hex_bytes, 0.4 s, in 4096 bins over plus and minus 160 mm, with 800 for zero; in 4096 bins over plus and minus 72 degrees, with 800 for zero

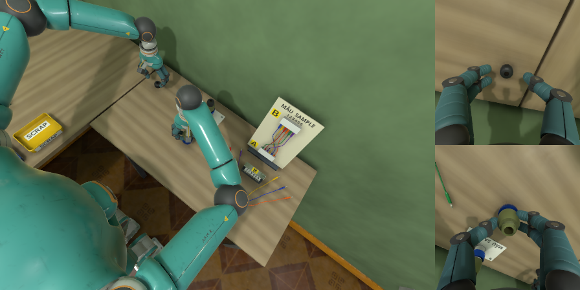R -20 730 361, -1 100 1, -99 -1 -10, 28, tips 0 -23 145, 12 22 145, -12 23 146. L -170 743 619, 0 100 0, -91 0 42, 54, tips 0 36 146, 12 -35 147, -12 -35 147. Camera 794, 11 91 40, 99 -12 0

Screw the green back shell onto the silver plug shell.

7FD8068038047F8C41E5A80080080080080080080080080080080080080080080092A800800800800800800800800800
